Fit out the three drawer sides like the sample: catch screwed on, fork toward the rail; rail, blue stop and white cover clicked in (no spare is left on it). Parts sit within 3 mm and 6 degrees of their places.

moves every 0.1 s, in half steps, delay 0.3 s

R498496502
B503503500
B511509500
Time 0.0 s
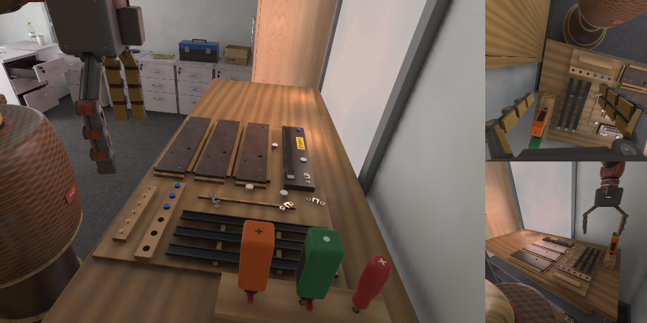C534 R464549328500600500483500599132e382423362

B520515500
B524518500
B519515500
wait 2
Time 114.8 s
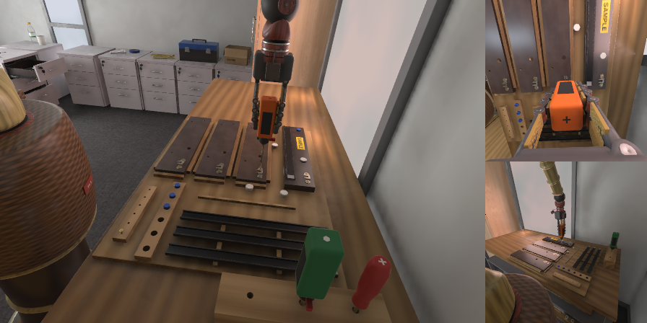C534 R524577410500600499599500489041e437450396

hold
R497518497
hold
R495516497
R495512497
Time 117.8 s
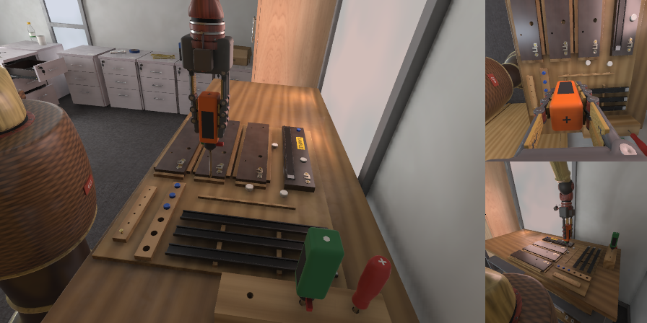C534 R484566378502600500599498488041e402428381

R405496420
R405496422
R407498422
R410512427
R418526433
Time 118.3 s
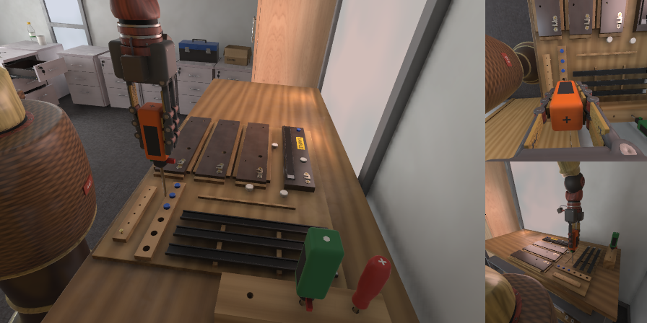C534 R460566358502600500599498488041e385424376

R444540455
R474544478
R493530494
R498510500
hold
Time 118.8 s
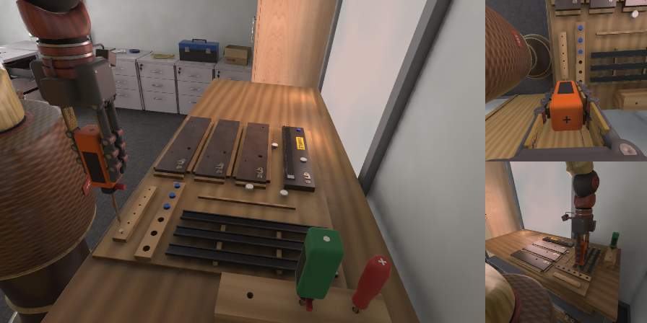C534 R444574345501600500599499488041e382424373

hold
hold
hold
hold
hold
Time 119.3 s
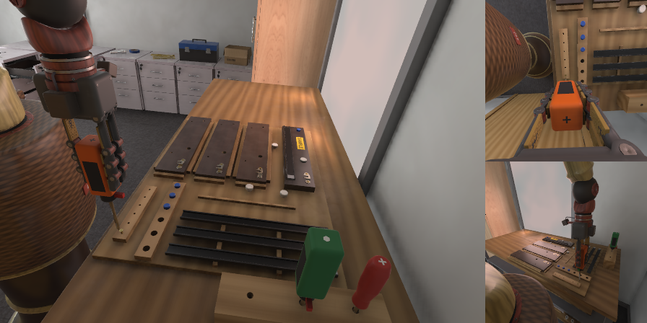C534 R443576344501600499599499488041e383425372

hold
R498496502
R497496503
hold
hold
hold
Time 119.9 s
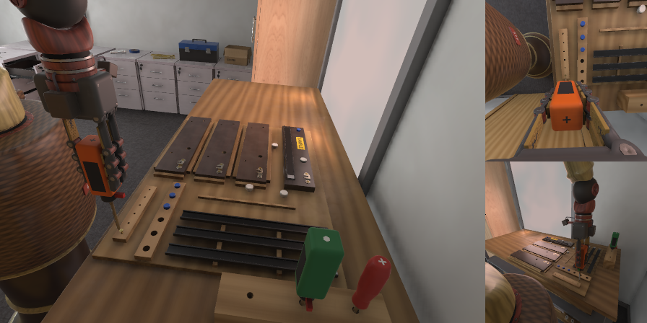C534 R444576345501600499599499488041e383425372

R499500504
R498502510
R498504510
R497502503
R498502500
R498502500
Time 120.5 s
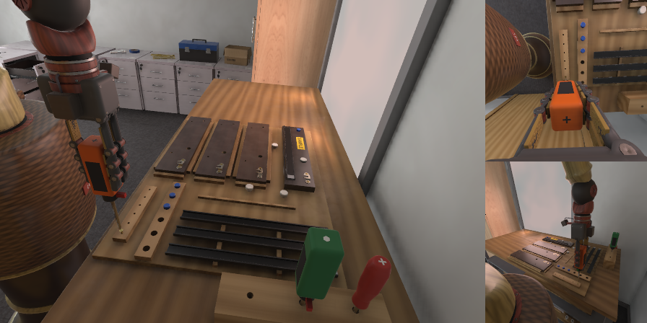C534 R444577346501600499599499488041e384425373

R498502500
R498504502
hold
hold
hold
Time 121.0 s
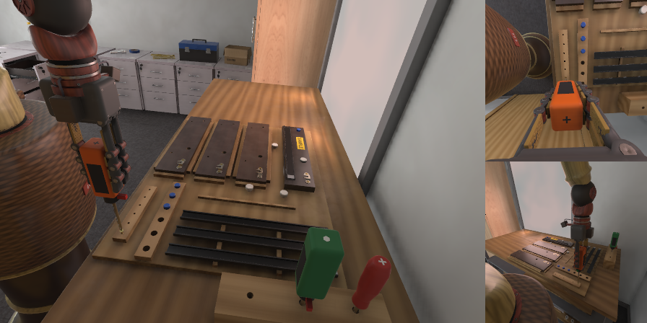C534 R444578346501600499599499488041e385426372

hold
hold
hold
R496478499
R498456502
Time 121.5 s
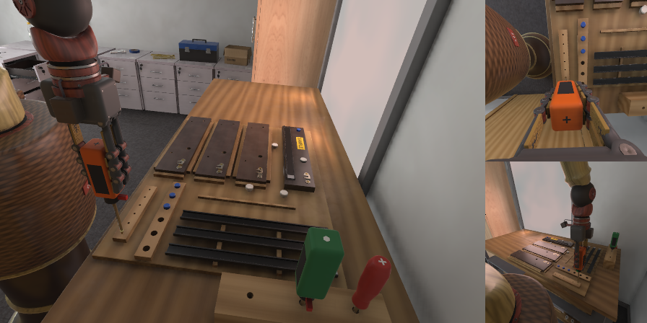C534 R444578346501600499599499488041e385426372

R512434509
R528432522
R557448539
R580470554
R593488563
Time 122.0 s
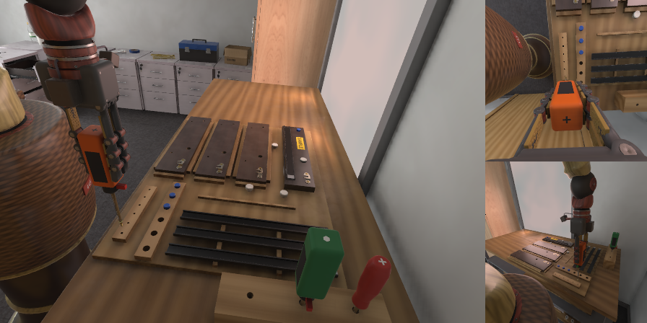C534 R446569348501600499599499488041e379423375

R595494564
R593494563
R590494565
R590494565
R592496565
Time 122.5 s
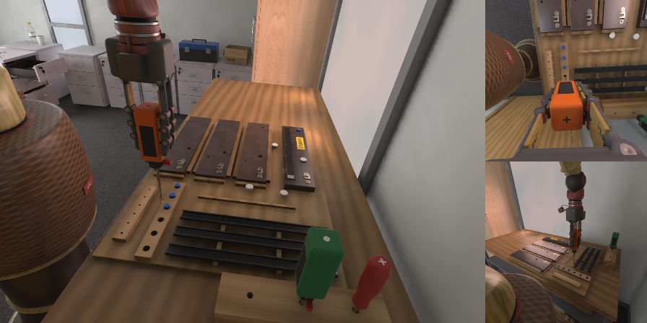C534 R468565363500600499599500488041e392425377

R592496565
R595496564
R593496563
R593494563
R592494565
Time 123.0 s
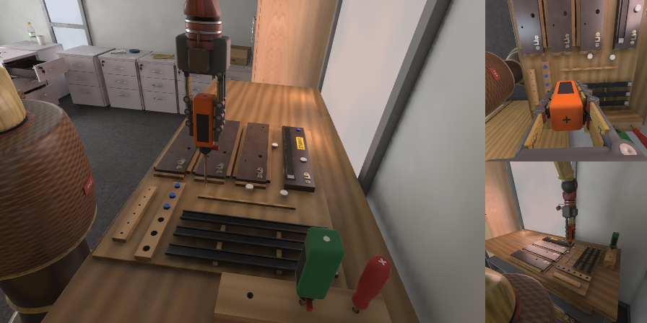C534 R491565379500600499599500488041e408431381

R591498563
R587506560
R578516554
R553526536
R527532518
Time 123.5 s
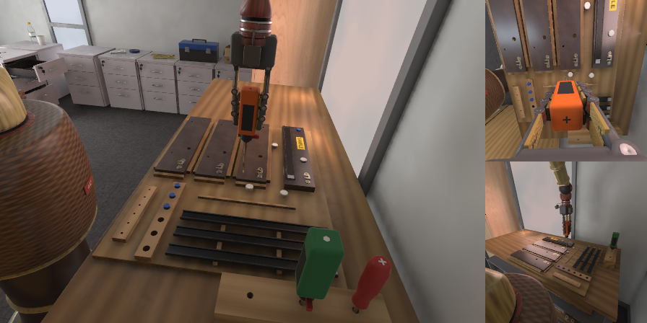C534 R515566395500600499599500488041e426440388

R505522503
hold
R497494495
R499496496
hold
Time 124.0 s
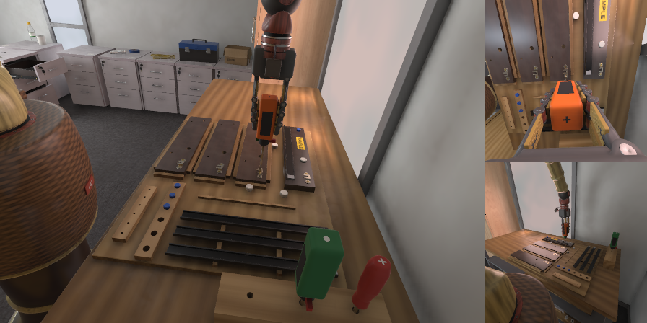C534 R522572400501600499599499488041e433446390

hold
hold
hold
hold
hold
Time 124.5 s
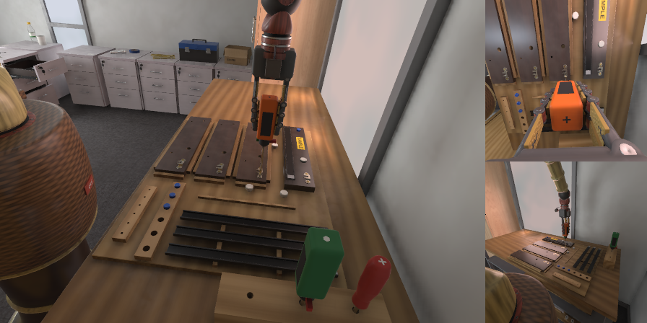C534 R523573400501600499599499488041e433446390

hold
R497494497
hold
hold
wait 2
R500500502
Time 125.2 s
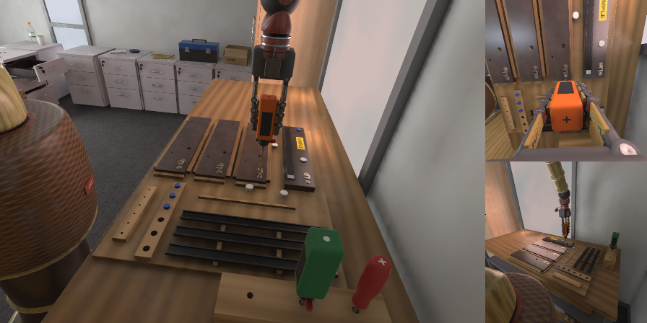C534 R522573400501600499599499488041e433446390

R499506506
R499508504
R498504502
R498500498
R497498497
R498498498
R498498500
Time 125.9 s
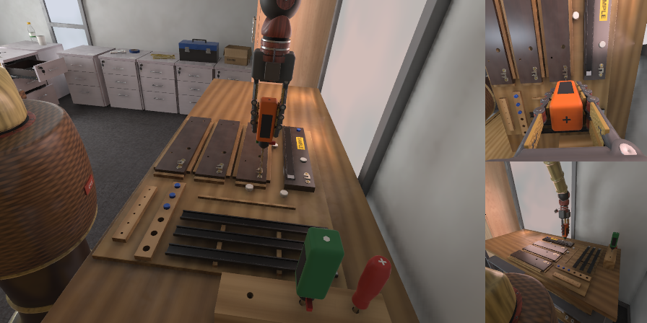C534 R523575401501600499599499488041e434447391

hold
hold
hold
R497496497
hold
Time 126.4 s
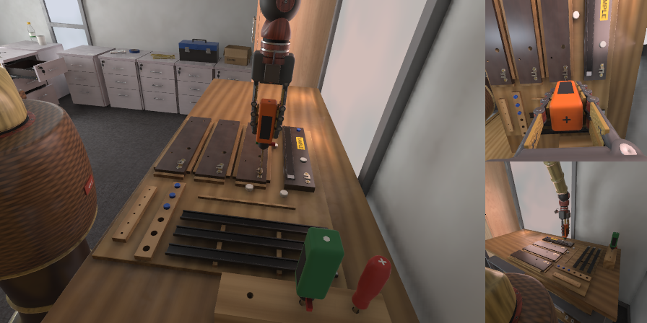C534 R523576401501600499599499488041e434447391

R498498498
R498498498
R498500498
hold
R496502499
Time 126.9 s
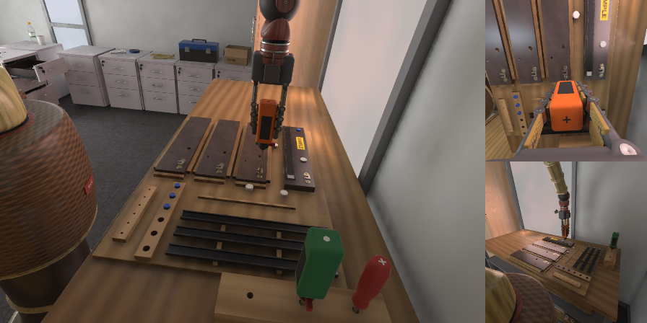C534 R523576401501600499599499488041e434447391

hold
hold
hold
hold
hold
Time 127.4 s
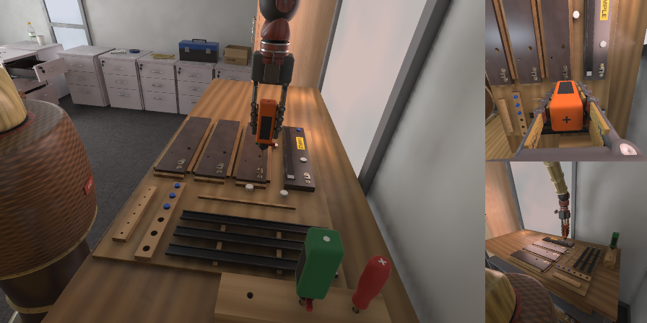C534 R522576401501600499599499488041e434447391

hold
hold
hold
hold
hold
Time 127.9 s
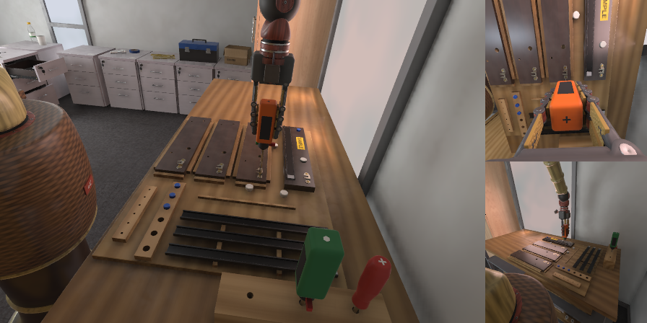C534 R523576401501600499599499488041e434447391

hold
hold
R497502497
R497504497
R497506497
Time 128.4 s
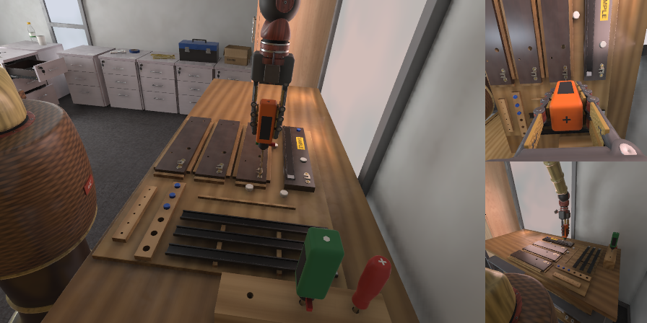C534 R523576401501600499599499488041e434447391

R497508497
R497512497
R497514497
hold
hold
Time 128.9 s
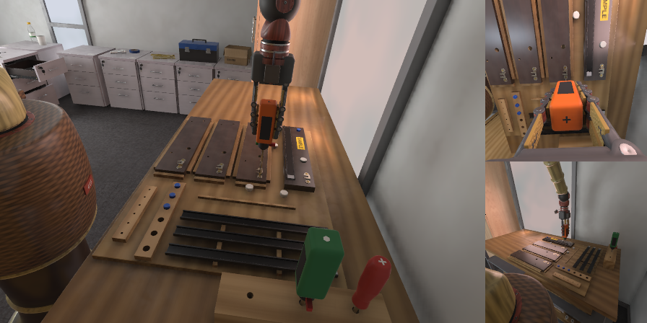C534 R523576401501600500599499488041e435448391

R494516499
hold
hold
hold
R495516497
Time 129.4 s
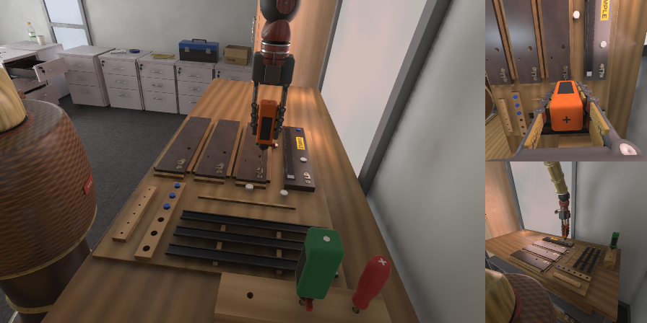C534 R523576401501600499599499488041e435448391

hold
hold
hold
R495516497
hold
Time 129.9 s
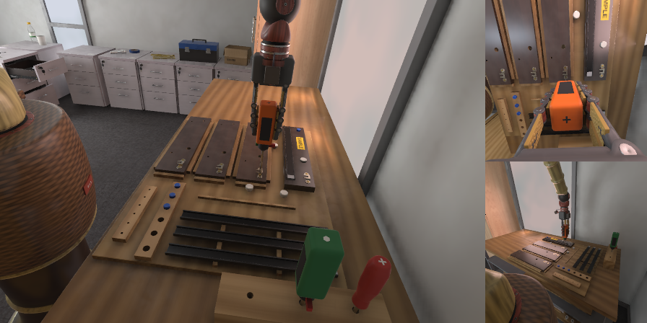C534 R523577401501600499599499489041e435448391

hold
R494516499
hold
R495516497
R495516497
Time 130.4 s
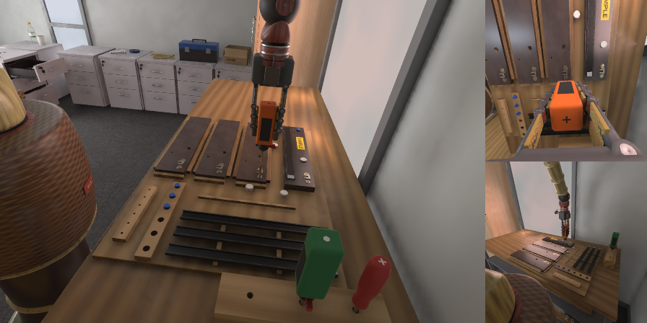C534 R523577401501600500599499489041e435448391

hold
hold
R495516497
hold
R495518497
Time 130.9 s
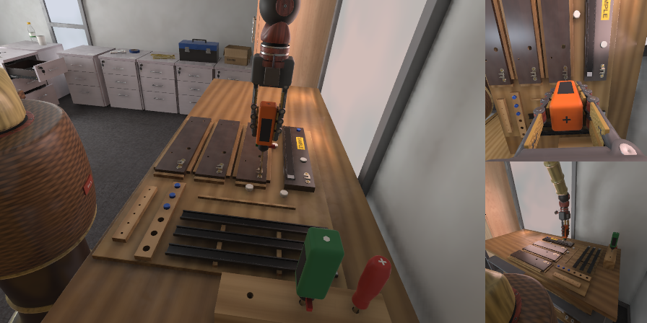C534 R523577401501600500599499489041e435448391

hold
hold
R494518499
hold
R494518499
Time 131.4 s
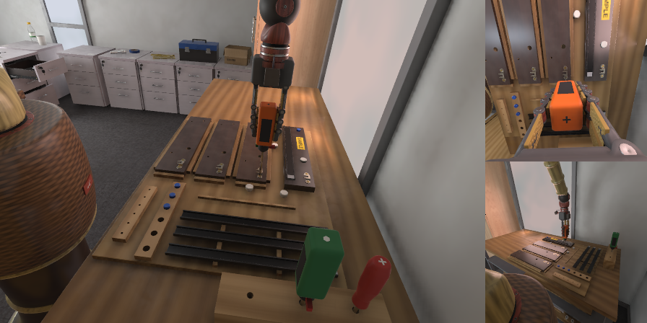C534 R523578401501600500599499489041e436449391

R495518497
R495518497
R495518497
hold
R495520497
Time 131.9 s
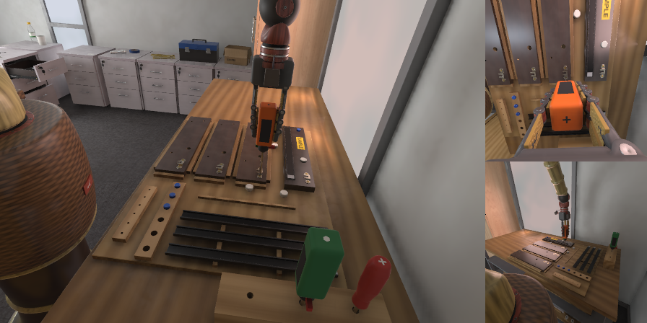C534 R523578401501600499599499489041e436449391

hold
hold
R494520499
hold
hold
